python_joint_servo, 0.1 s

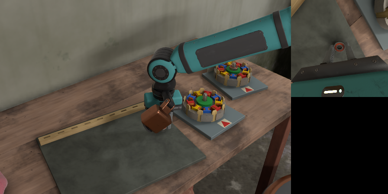R joints 31 6 111 0 63 -116, 588 -323 36, 0 0 -100, -99 10 0, 33. Camera 855 439 710, -22 -79 -57, -96 26 0
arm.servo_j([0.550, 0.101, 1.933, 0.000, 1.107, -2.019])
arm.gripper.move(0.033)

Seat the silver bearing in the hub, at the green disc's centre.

arm.servo_j([0.598, 0.048, 1.936, 0.000, 1.157, -2.066])
arm.gripper.move(0.023)
